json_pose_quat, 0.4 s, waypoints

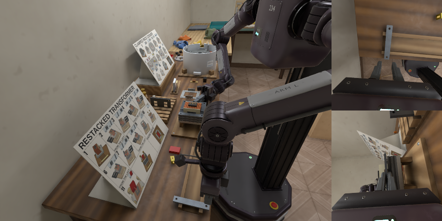R 385 -31 110, 71 70 -1, 0 -2 -100, 6. L 413 459 90, 0 0 -100, -28 -96 0, 28. Base. Camera 514 775 629, 3 -82 -57, -100 0 -6
{"right": {"position": [0.385, -0.031, 0.110], "rotation": [0.646, -0.658, 0.272, -0.275], "gripper": 0.006}, "left": {"position": [0.413, 0.459, 0.090], "rotation": [0.001, 0.990, -0.143, 0.002], "gripper": 0.028}, "base": [0.000, 0.000, 0.000]}

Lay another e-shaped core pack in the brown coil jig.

{"right": {"position": [0.386, -0.032, 0.110], "rotation": [0.645, -0.658, 0.272, -0.275], "gripper": 0.018}}
